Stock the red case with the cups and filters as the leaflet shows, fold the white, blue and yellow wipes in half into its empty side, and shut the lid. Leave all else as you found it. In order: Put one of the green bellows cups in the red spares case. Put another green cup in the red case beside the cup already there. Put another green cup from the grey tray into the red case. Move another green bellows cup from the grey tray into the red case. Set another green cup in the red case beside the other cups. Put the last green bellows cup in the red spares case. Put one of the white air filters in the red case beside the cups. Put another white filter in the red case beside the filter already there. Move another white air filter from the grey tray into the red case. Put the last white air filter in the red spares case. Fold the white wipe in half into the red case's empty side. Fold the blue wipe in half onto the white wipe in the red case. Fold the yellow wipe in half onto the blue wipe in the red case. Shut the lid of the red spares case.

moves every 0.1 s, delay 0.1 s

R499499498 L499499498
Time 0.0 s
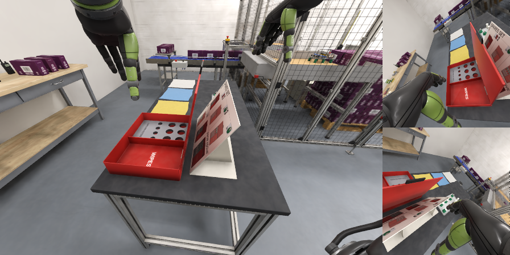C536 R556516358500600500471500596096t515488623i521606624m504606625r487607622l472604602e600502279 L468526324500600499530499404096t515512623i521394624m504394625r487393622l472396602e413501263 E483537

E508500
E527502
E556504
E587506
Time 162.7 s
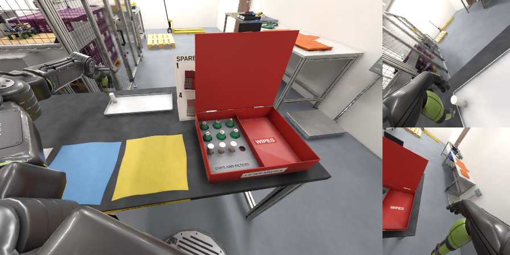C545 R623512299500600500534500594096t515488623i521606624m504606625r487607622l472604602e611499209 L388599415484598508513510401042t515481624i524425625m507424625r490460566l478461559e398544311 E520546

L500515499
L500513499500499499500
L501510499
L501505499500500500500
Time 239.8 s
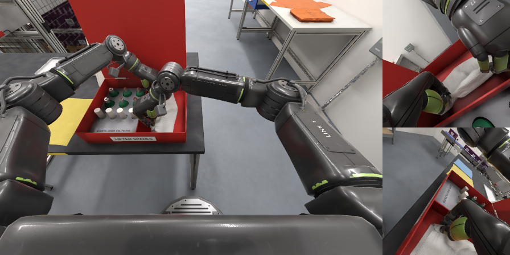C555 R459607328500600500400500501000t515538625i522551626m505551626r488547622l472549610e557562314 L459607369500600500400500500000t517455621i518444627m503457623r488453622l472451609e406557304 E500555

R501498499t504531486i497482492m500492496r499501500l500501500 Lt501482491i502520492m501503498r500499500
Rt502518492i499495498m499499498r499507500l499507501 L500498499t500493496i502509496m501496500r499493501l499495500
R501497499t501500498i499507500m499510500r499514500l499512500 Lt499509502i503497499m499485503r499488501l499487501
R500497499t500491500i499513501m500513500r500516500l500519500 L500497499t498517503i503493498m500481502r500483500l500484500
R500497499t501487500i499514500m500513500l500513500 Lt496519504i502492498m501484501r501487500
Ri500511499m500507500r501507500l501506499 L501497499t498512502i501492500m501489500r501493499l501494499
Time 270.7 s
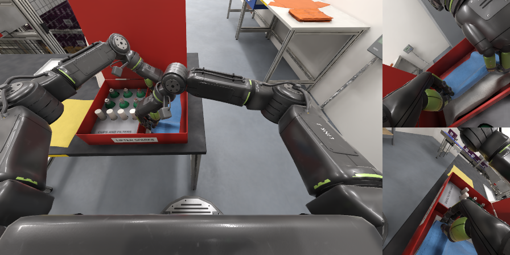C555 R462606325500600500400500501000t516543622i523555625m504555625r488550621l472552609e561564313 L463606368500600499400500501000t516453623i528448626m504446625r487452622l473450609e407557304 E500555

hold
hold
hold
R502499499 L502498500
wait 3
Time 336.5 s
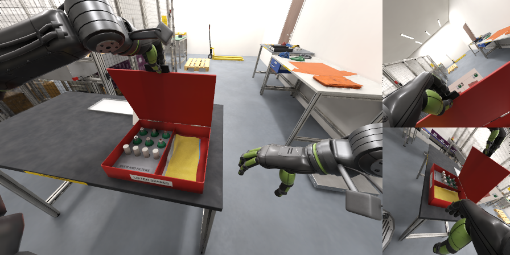C537 R545584299493600505421491560082t515499624i521595626m504595625r488596622l472596606e629560245 L474530364510585551484552416003t516464625i521446624m504446625r488446622l472439609e396525296 E512538

L498501491501499499500
hold
L499499497500500500500
hold
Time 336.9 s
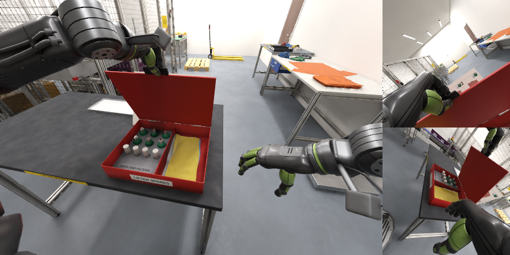C537 R545584300493600505421491560082t515499624i521595626m504595625r488596622l472596606e629560245 L474531361510585552484553417003t515464624i521446625m504446625r488446622l472439609e394526295 E512538

hold
L499498499
L499498500
L500498501 B498500500
L500498502 B497500500
L500499502 B496500500
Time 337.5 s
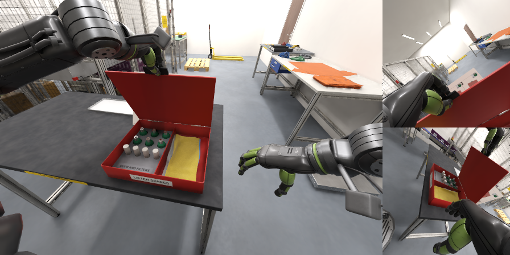C537 R545584299493600505421491560082t515499624i521595626m504595625r488596622l472596606e629560245 L474531362510585552484553417003t515464624i521446625m504446625r488446622l472439609e394526295 E512538

L500499504 B494500500
L500498505 B493500500
L501498506 B492500500
L501499508 B491500500
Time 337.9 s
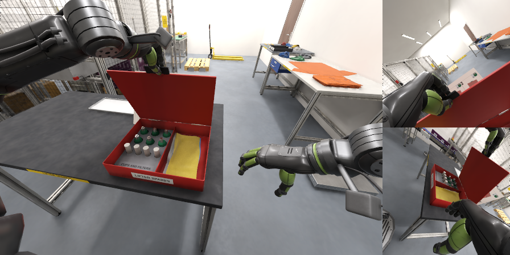C537 R545584299493600505421491560082t515499624i521595626m504595625r488596622l472596606e629560245 L474531364510585552484553417003t515464624i521446625m504446625r488446622l472439609e395526296 E512538

L501499508 B490500500
L501499509 B489500500
L502498511 B488500500
L502498511 B488500500
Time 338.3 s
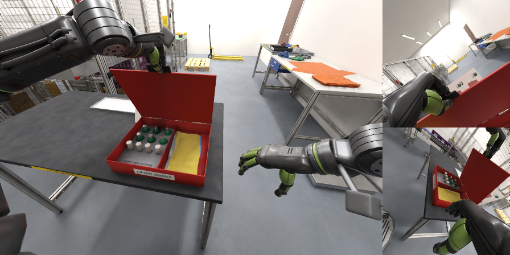C537 R545584299493600505421491560082t515499624i521595626m504595625r488596622l472596606e629560245 L475531368510585552484553417003t515464624i521446625m504446625r488446622l472439609e397526298 E512538

L502499512 B487500500
L502499513e506497503 B486500500
L502498512 B485500500
L503498513 B484500500
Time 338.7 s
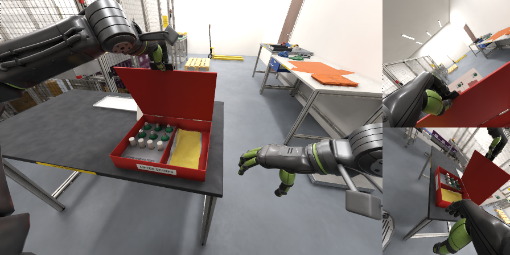C537 R545584299493600505421491560082t515499624i521595626m504595625r488596622l472596606e629560245 L476531374510585552484553417002t515463624i521446625m504446625r488446622l472439609e399526300 E512538

L503499514 B484500500
L503498514 B484500500
L503498515 B484500500
L503498516 B483500500
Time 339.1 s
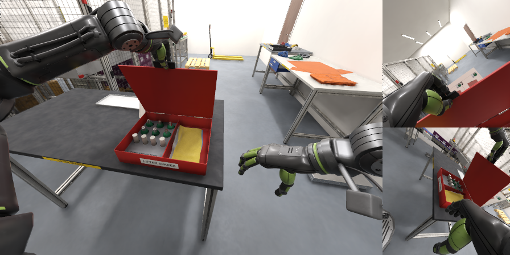C537 R545584300493600505421491560082t515499624i521595626m504595625r488596622l472596606e629560245 L478531381510585552484553417003t515464624i521446625m504446625r488446622l472439609e403525303 E512538

L503499515 B483500500
L503499514 B483500500
L503498515 B483500500
L503498515 B483500500
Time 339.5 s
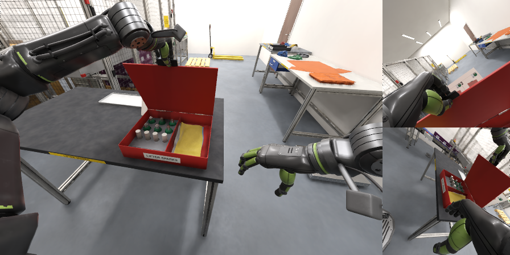C537 R545584299493600505421491560082t515499624i521595626m504595625r488596622l472596606e629560245 L479531388510585552484553417003t515464624i521446625m504446625r488446622l472439609e407526305 E512538

L503498515 B483500500
L503498514e510498505 B484500500
L502499514e510497504 B484500500
L502499513 B485500500
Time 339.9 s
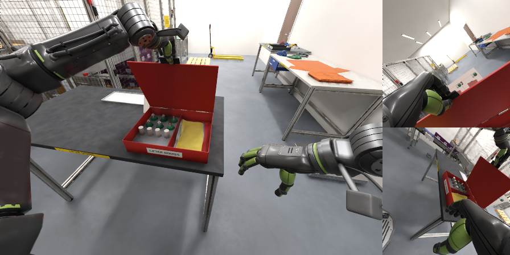C537 R545584299493600505421491560082t515499624i521595626m504595625r488596622l472596606e629560245 L481531395510585552484553417003t515464624i521446625m504446625r488446622l472439609e411526308 E512538

L502498512 B485500500
L502498512 B486500500
L502498512 B487500500
L502498511 B488500500
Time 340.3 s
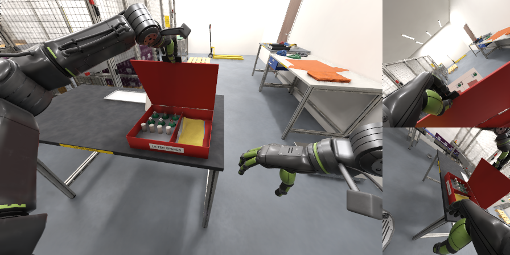C537 R545584299493600505421491560082t515499624i521595626m504595625r488596622l472596606e629560245 L482531401510585552484553417003t515464624i521446625m504446625r488446622l472439609e415525310 E512538

L502498510 B488500500
L502499508 B489500500
L501499507 B491500500
L501498507 B492500500
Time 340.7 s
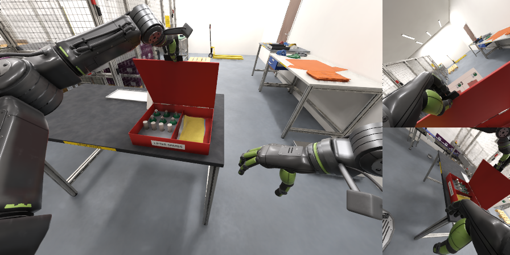C537 R545584299493600505421491560082t515499624i521595626m504595625r488596622l472596606e629560245 L483531406510585552484553417003t515464624i521446625m504446625r488446622l472439609e419526312 E512538

L501498507 B493500500
L501498504 B494500500
L501499503 B495500500
L500499502 B496500500
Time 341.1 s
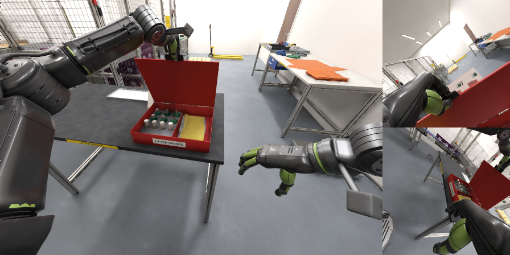C537 R545584299493600505421491560082t515499624i521595626m504595625r488596622l472596606e629560245 L484531409510585552484553417003t515464624i521446625m504446625r488446622l472439609e422526313 E512538

L500498501 B497500500
hold
hold
hold
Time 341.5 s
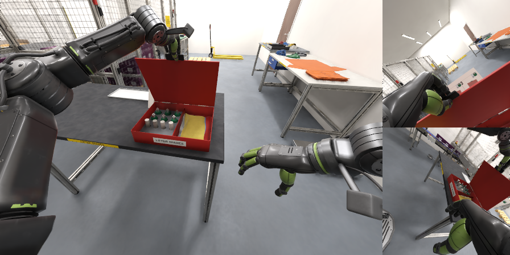C537 R545584299493600505421491560082t515499624i521595626m504595625r488596622l472596606e629560245 L484531410510585552484553417003t515464624i521446625m504446625r488446622l472439609e423526313 E512538

L499499495
L498501491501500500500
L497503488502500500500
L497504486503500499500
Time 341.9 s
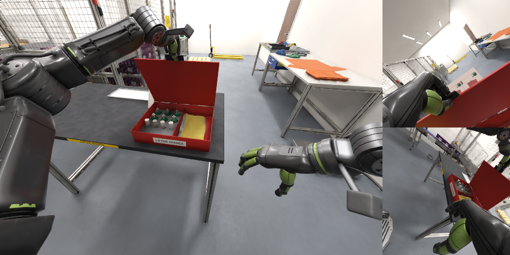C538 R545584299493600505421491560082t515499624i521595626m504595625r488596622l472596606e629560244 L484531409510584553484554417003t515464624i521446625m504446625r488446622l472439609e421526313 E512538

L496505484503500499500
L496506482503500499500
L496508480504500499500
L495510478504500499500t500493498i500502500m501504498
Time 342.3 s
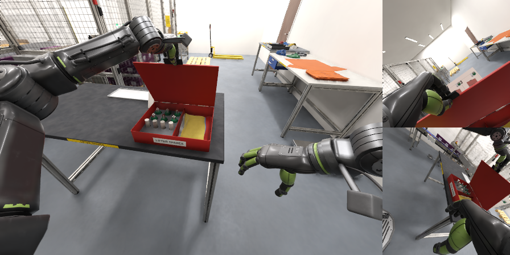C538 R545584299493600505421491560082t515499624i521595626m504595625r488596622l472596606e629560244 L483534403511582557485558420003t515464624i521446625m504446625r488446622l472439609e414529310 E512538

L495511477504500499500
L495512478504499499500e484507493
L496513479504499499500e485507493
L496514479504500500500e485509493
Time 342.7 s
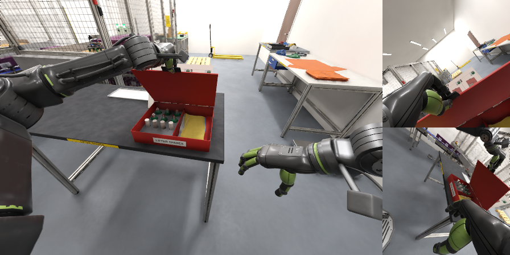C537 R545584299493600505421491560082t515499624i521595626m504595625r488596622l472596606e629560245 L481540394512578562486563424003t515464624i521446625m504446625r488446622l472439609e406533307 E512538

L496515480504500500500e486512494
L496515480504500499500e488511494
L495516481504500499500e488512494
L496517482504500499500e489513495
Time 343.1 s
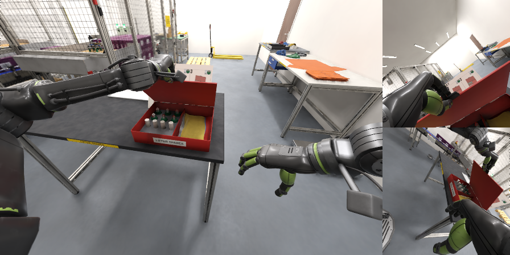C537 R545584299493600505421491560082t515499624i521595626m504595625r488596622l472596606e629560245 L479546386513573567486568428003t515464624i521446625m504447625r488446622l472439609e400537305 E512538

L496517483504500499500e491510495
L496518483504500500500
L496519483504500500500t501492497
L496519484504500499500
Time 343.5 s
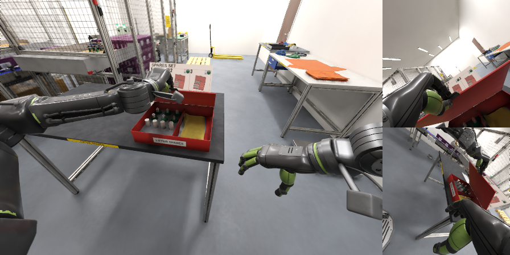C537 R545584299493600505421491560082t515499624i521595626m504595625r488596622l472596606e629560245 L478555378514569571487573433003t515464624i521446625m504447625r488447622l472439609e395543302 E512538

L496520485504500499500
L496521486504499499500
L497521487504499499500
L497521487504500499500
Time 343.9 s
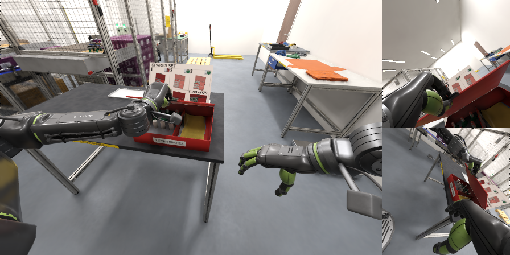C537 R545584299493600505421491560082t515499624i521595626m504595625r488596622l472596606e629560245 L477564372514564576488577437003t515464624i521446625m504447624r488447622l472439609e392549301 E512538

L497522488504500499500
L497522489504500499500e498511499
L497522490504500499500
L498523490504500499500
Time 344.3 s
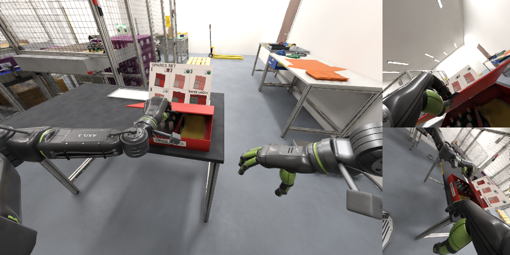C537 R545584300493600505421491560082t515499624i521595626m504595625r488596622l472596606e629560245 L476573368515559580489581442003t515465624i521446625m504447624r488447622l472439609e391555300 E512538

L498523491504500499500
L498523492504500499500
L498523493504500499500
L498522493504500499500e503512501
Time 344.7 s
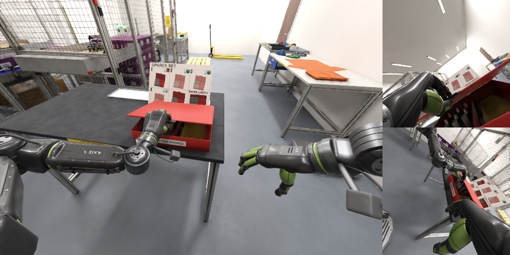C537 R545584300493600505421491560082t515499624i521595626m504595625r488596622l472596606e629560245 L475584364516553583490585448003t515465624i521446625m504447624r488447622l472439609e391562300 E512538

L499521494503500499500e504510502
L499518496503500499500e504510502
L499515497503500500500t500491498r499500500e503510501
L499513497502500500500e503508501
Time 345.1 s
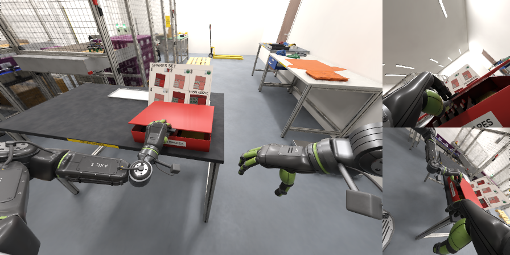C537 R545584300493600505421491560082t515499624i521595626m504595625r488596622l472596606e629560245 L475593362517548586491588452004t515466624i521446625m504447624r488447622l472439609e393567300 E512538

L499509498
L499506498501500499500r501501500
L499503499
hold
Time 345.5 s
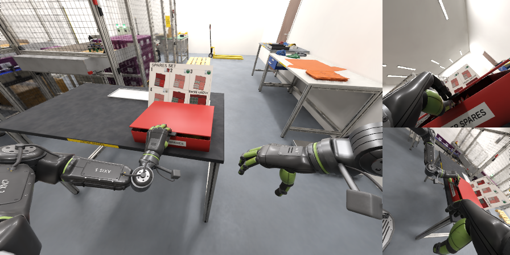C537 R545584300493600505421491560082t515499624i521595626m504595625r488596622l472596606e629560245 L475597362517546587492589455004t515466625i521446625m504447624r487447622l472439609e394570301 E512538

hold
L499501499
L499502499500500500500
L499504499
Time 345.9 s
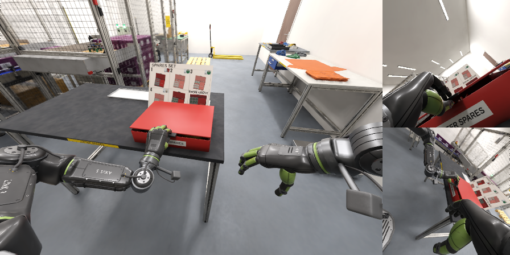C537 R545584300493600505421491560082t515499624i521595626m504595625r488596622l472596606e629560245 L475599362517546587492589455004t515466625i521446625m505447624r488447622l472439609e394570301 E512538

L499504499501500500500t500490497m500502499
L500504499
L500504499
L499504499
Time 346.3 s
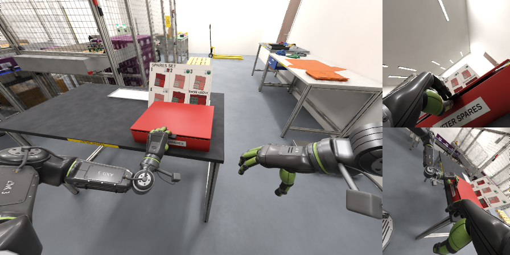C537 R545584300493600505421491560082t515499624i521595626m504595625r488596622l472596606e629560245 L475601362517544588491590456004t515466625i521446625m504447624r488447622l472439609e394572301 E512538

L499504499
L500503499
L500502499
L499502499499500500500
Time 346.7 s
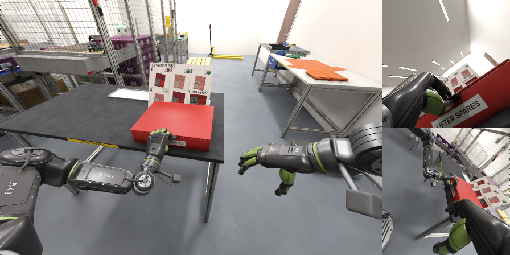C537 R545584300493600505421491560082t515499624i521595626m504595625r488596622l472596606e629560245 L475602362517544588492590457005t515466625i521446625m504446624r488447622l472439609e395573301 E512538

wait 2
Lt500495499i500501500m500502500
Lt500501500i500501500m500501500r500501500
Lt500502500i500498500m500498500r500498500l500498500
L500501500t500504500i500496500m500496500r500496500l500495500
Lt500510499i500489500m500492500r500482501l500491500
Lt500510499i500484499m500486500r500484499l500490500
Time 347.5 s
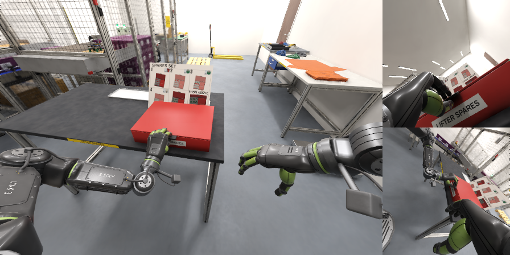C537 R545584300493600505421491560082t515499624i521595626m504595625r488596622l472596606e629560245 L475603362517545588492590456009t515468625i521443626m504443625r488445622l472437609e395573301 E512538

Li500487499m500488500r500492499
Lt500503500i500494499r500496499
Li500500501r500498500
Li500501501
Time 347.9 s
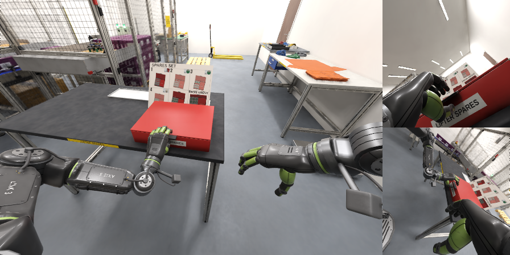C537 R545584300493600505421491560082t515499624i521595626m504595625r488596622l472596606e629560245 L475603362517545588492589456033t515477624i521428625m504430625r488431622l472427609e395573301 E512538

Lt500499500
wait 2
L499498499
hold
L500498499
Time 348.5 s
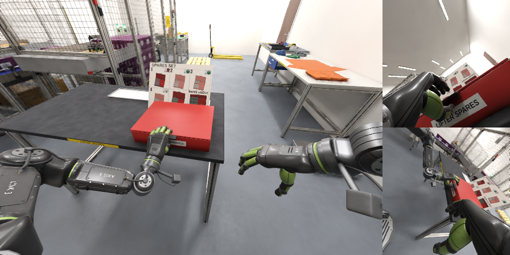C537 R545584300493600505421491560082t515499624i521595626m504595625r488596622l472596606e629560245 L475603362517545588492589456032t515477624i521429626m504429625r488429622l472427609e395573301 E512538

hold
L500498499
L500498499
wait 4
L501499499
hold
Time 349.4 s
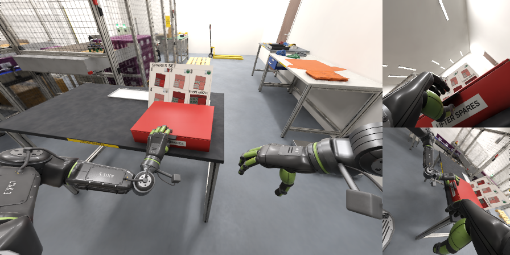C537 R545584300493600505421491560082t515499624i521595626m504595625r488596622l472596606e629560245 L475602362517545588492589456032t515477624i521429626m504429625r488429622l472427609e395573301 E512538

hold
hold
L498499493t500513500i500488499m500488500r500488500l500488500
L496499485t500524500i500476500m500479501r500478500l499477498
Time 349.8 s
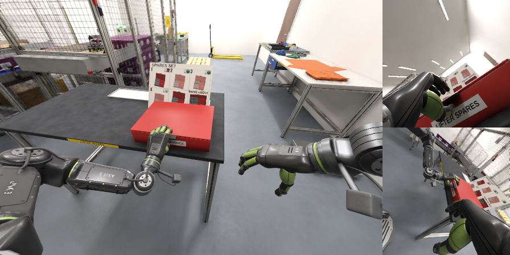C537 R545584300493600505421491560082t515499624i521595626m504595625r488596622l472596606e629560245 L475602362517545588492589456033t515477624i521429626m504429625r488428622l472427609e395573301 E512538

L494499478t500530500i500468499m500469501r500472501l499473494e494498495
L491497475t500522499r500477500l500482493
L486490479497502501500t500514498m500486499r500486499l501491495
L480484485492505502500i500498499
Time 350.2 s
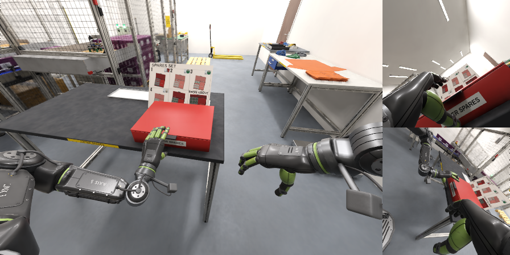C537 R545584300493600505421491560082t515499624i521595626m504595625r488596622l472596606e629560245 L472602352517546587491589455096t515508624i521395625m504397626r488397623l472399604e392572298 E512538

L476478492490506503500
L476476497489507503500m500499500r500499500
L476476501488507504500
L476476504487507504500
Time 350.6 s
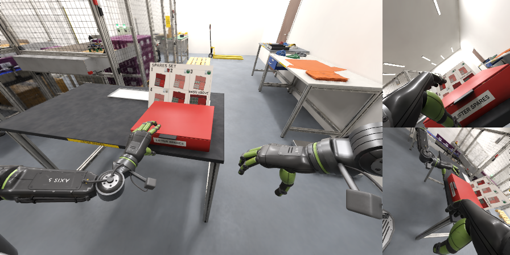C537 R545584300493600505421491560082t515499624i521595626m504595625r488596622l472596606e630560245 L462593350522560577483580443096t515513623i521399626m504394625r488393622l473399604e378562283 E512538

L478475505488507504500
L479476506489507504500
L481478506489507504500
L483480505490507504500
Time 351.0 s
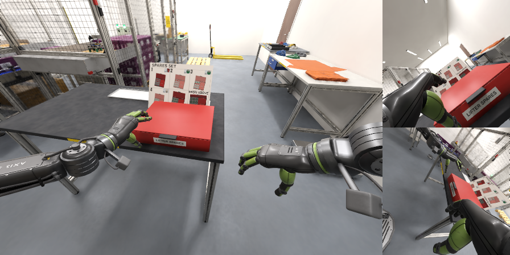C537 R545584300493600505421491560082t515499624i521595626m504595625r488596622l472596606e630560245 L453584352525574563472568432096t515513623i521399626m504394625r488393622l473398604e371556265 E512538

L486482505492506503500
L488485505493504503500
L493489503495503502500
L497495501498502501500
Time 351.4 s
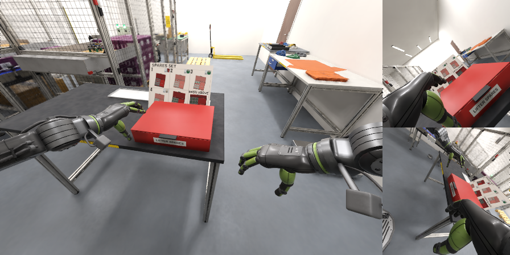C537 R545584300493600505421492560082t515499624i521595626m504595625r488596622l472596606e630560245 L447577354526581552463558427096t515513623i521399626m504394625r488393622l473398604e369555260 E512538

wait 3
L501499499
hold
L502499499
hold
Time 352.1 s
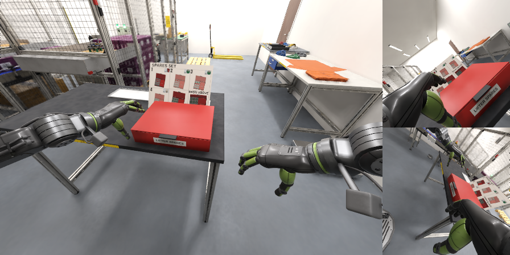C537 R545584300493600505421492560082t515499624i521595626m504595625r488596622l472596606e630560245 L446577354526582551462557427096t515513623i521399626m504394625r488393622l473398604e369555260 E512538

hold
hold
hold
hold
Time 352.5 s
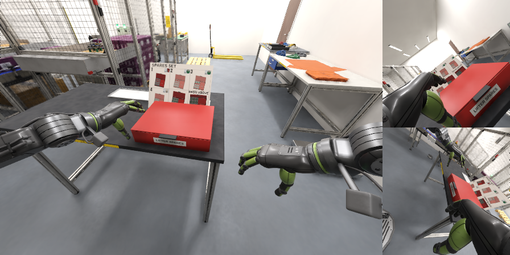C537 R545584300493600505421492560082t515499624i521595626m504595625r488596622l472596606e630560245 L447577354526582551462557427096t515513623i521399626m504394625r488393622l473398604e369555260 E512538

hold
hold
hold
hold
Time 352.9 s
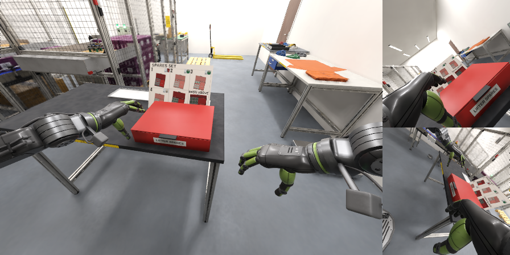C537 R545584300493600505421492560082t515499624i521595626m504595625r488596622l472596606e630560245 L447577354526582551462557427096t515513623i521399626m504394625r488393622l473398604e369555260 E512538

done
